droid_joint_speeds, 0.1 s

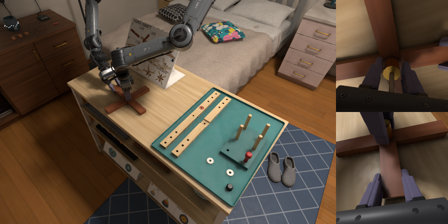R joints 43 37 -94 73 -20 16 -148, 428 -91 21, 10 74 -67, 99 -13 0, 39. L joints 44 6 -70 58 -71 -44 -84, 443 18 40, 0 0 -100, -49 -87 0, 39. Torso joints 589. Base. Camera 948 739 825, -52 -44 -74, -64 76 0

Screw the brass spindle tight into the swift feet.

[0.00, 0.00, 0.00, 0.00, 0.00, 0.00, 0.00, 0.69, -0.04, 0.01, 0.05, 0.02, 0.00, -0.04, 0.14, 0.53, -0.001, 0.000, 0.000, 0.00]
